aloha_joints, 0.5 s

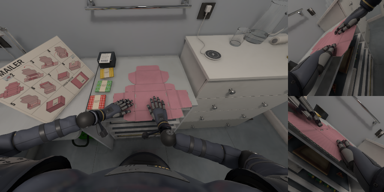R joints 18 34 -76 116 -35 -65 80, 421 -46 725, 43 9 -90, 88 18 44, 29, tips 53 105 74, 28 143 94, 4 155 100, -18 146 96, -40 123 84. L joints 12 64 -56 123 19 -25 31, 393 163 742, 19 -17 -97, -71 65 -26, 31, tips 55 -104 75, 27 -143 97, 5 -155 100, -17 -145 97, -39 -120 88. Torso joints 654. Base. Camera 121 4 1355, 57 3 -82, 6 -100 0
[0.217, 1.111, -0.975, 2.152, 0.324, -0.443, 0.550, 0.32, 0.055, -0.104, 0.075, 0.027, -0.143, 0.097, 0.005, -0.155, 0.100, -0.017, -0.145, 0.097, -0.039, -0.120, 0.088, 0.321, 0.597, -1.323, 2.028, -0.618, -1.141, 1.397, 0.31, 0.053, 0.105, 0.074, 0.028, 0.143, 0.094, 0.004, 0.155, 0.100, -0.018, 0.146, 0.096, -0.040, 0.123, 0.084, 0.654, 0.000, 0.000, 0.000]

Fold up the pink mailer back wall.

[0.231, 1.134, -1.000, 2.155, 0.357, -0.434, 0.529, 0.28, 0.055, -0.104, 0.075, 0.027, -0.141, 0.098, 0.004, -0.151, 0.105, -0.018, -0.144, 0.099, -0.040, -0.123, 0.086, 0.315, 0.585, -1.337, 2.030, -0.617, -1.164, 1.389, 0.30, 0.056, 0.103, 0.075, 0.027, 0.143, 0.097, 0.005, 0.151, 0.105, -0.017, 0.143, 0.100, -0.040, 0.122, 0.086, 0.654, 0.000, 0.000, 0.000]
